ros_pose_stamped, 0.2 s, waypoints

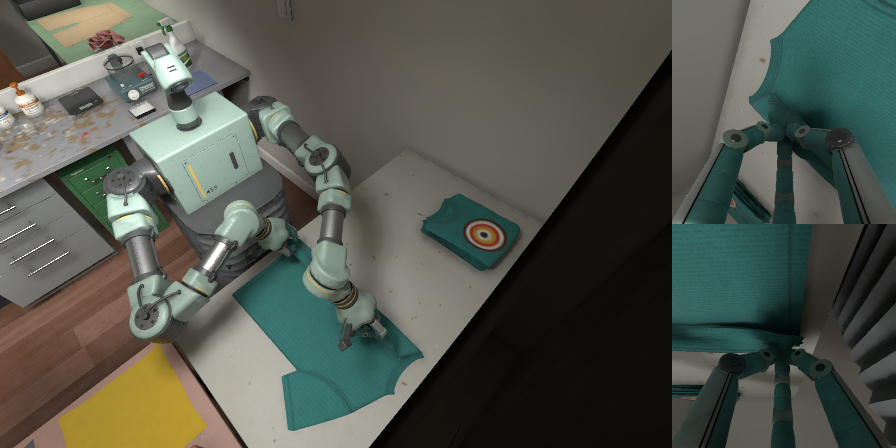R 337 46 59, 0 48 -88, -86 44 24, 0, tips 0 -12 146, 4 3 148, -6 1 149. L 700 17 81, 41 22 -89, -37 -85 -38, 3, tips 0 11 144, 7 -3 142, -8 -4 143. Base. Camera 896 -237 901, -48 39 -78, 69 72 -6
right_pose: {position: {x: 0.3368, y: 0.0455, z: 0.0587}, orientation: {x: -0.482, y: 0.840, z: 0.213, w: 0.125}}
right_gripper: {position: 0.0000}
right_thumb: {thumb_x: 0.0000, thumb_y: -0.0115, thumb_z: 0.1463}
right_index: {index_x: 0.0035, index_y: 0.0033, index_z: 0.1484}
right_middle: {middle_x: -0.0057, middle_y: 0.0008, middle_z: 0.1487}
left_pose: {position: {x: 0.6997, y: 0.0167, z: 0.0809}, orientation: {x: -0.944, y: 0.227, z: -0.177, w: 0.158}}
left_gripper: {position: 0.0026}
left_thumb: {thumb_x: 0.0000, thumb_y: 0.0113, thumb_z: 0.1437}
left_index: {index_x: 0.0068, index_y: -0.0033, index_z: 0.1423}
left_middle: {middle_x: -0.0082, middle_y: -0.0037, middle_z: 0.1428}
base: {forward: 0.0000, left: 0.0000, turn_left: 0.000}

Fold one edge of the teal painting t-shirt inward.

right_pose: {position: {x: 0.3364, y: 0.0388, z: 0.0495}, orientation: {x: -0.482, y: 0.839, z: 0.218, w: 0.129}}
right_gripper: {position: 0.0508}
right_thumb: {thumb_x: 0.0000, thumb_y: 0.0185, thumb_z: 0.1246}
right_index: {index_x: -0.0356, index_y: -0.0204, index_z: 0.1060}
right_middle: {middle_x: 0.0358, middle_y: -0.0206, middle_z: 0.1054}
left_pose: {position: {x: 0.6999, y: 0.0065, z: 0.0666}, orientation: {x: -0.943, y: 0.224, z: -0.183, w: 0.167}}
left_gripper: {position: 0.0240}
left_thumb: {thumb_x: 0.0000, thumb_y: -0.0115, thumb_z: 0.1278}
left_index: {index_x: -0.0212, index_y: 0.0126, index_z: 0.1172}
left_middle: {middle_x: 0.0207, middle_y: 0.0122, middle_z: 0.1177}
